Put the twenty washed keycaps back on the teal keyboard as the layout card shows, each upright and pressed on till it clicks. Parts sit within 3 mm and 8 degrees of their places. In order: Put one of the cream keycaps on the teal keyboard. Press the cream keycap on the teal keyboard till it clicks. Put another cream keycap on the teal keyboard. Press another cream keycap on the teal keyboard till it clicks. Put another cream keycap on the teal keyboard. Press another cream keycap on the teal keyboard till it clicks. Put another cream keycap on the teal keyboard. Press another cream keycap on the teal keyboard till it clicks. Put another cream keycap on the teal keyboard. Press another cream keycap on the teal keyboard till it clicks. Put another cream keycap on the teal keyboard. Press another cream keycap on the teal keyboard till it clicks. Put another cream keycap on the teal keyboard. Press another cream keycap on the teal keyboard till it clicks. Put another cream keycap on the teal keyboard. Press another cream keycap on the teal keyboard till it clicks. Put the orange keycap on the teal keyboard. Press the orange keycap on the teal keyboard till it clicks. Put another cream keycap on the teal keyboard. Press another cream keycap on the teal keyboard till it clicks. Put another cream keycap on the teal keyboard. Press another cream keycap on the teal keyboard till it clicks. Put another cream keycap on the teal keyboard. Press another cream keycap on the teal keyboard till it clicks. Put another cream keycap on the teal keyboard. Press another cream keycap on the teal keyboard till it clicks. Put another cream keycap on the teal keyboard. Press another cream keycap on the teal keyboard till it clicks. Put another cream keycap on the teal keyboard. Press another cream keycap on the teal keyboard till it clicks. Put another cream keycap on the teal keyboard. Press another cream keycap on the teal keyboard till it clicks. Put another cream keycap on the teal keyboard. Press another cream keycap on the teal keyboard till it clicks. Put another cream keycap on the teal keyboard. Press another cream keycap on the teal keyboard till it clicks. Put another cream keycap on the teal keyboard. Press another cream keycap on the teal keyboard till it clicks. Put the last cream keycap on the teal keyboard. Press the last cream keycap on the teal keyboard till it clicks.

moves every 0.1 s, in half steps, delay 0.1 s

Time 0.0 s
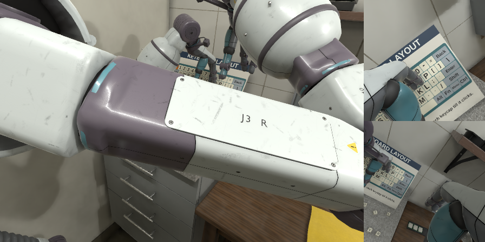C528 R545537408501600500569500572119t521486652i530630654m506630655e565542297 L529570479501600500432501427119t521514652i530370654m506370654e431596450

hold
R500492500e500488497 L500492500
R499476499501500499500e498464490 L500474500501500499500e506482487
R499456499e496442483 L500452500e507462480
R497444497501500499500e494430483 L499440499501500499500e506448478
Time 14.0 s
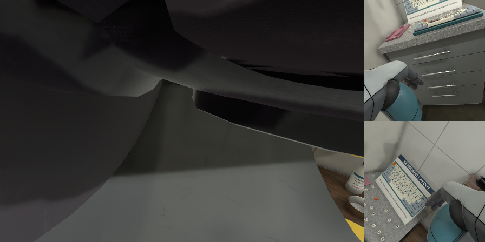C528 R545514413501600502522498598119t521486652i530630654m506631654e619506316 L423634359512599500478502402119t522514652i530370654m506370654e349582236

L519532479506500529500
L514514491504500517500
hold
hold
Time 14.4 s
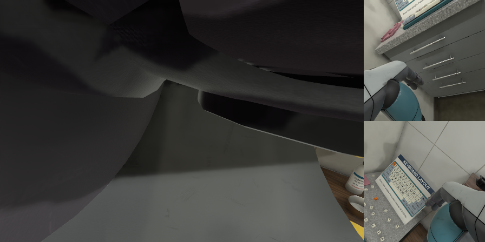C528 R545514413501600502522498598119t521486652i530630654m506631654e619506316 L425638356498600503478503403119t522514652i530370654m506370654e358585232

hold
hold
Ri499500500m500491501
Ri496500500m500460493
Ri493500499m501433467
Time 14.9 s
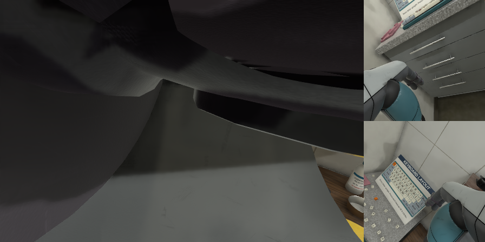C528 R545514413501600502522498598117t521486652i529629654m506617654e619506316 L425638356498600503478503403119t522514652i530370654m506370654e358585232

Ri493500499m502437445
Rm502465452
Rm501489474
Rm501497491
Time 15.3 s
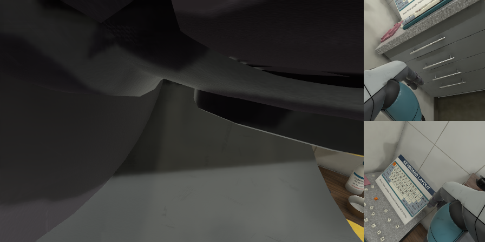C528 R545514413501600502522498598086t521486652i522629653m508555599e619506316 L425638356499600503478503403119t522514652i530370654m506370654e358585232

Rm500499494
hold
R497502500
R492506500499500504500
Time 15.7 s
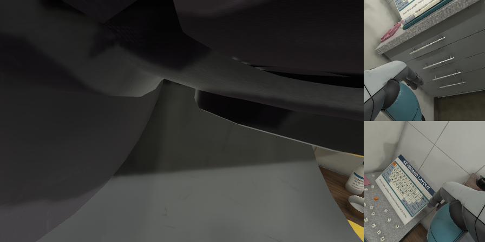C528 R545514413501600502522498598085t521486652i522629653m508554594e619506316 L425638356499600503478503403119t522514652i530370654m506370654e358585232

R483510501498500509500
R476516500496498513500e500506500
R467520500497498519500e501506499
R459522501494500524500e500510500
